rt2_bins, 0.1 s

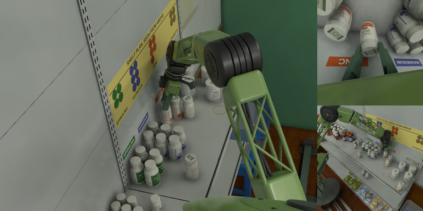R 960 25 109, 10 33 -94, -96 29 0, 38. Base. Camera -299 449 1145, 75 -24 -61, -38 -92 -11

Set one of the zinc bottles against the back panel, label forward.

0 132 127 128 127 128 107 179 128 128 128
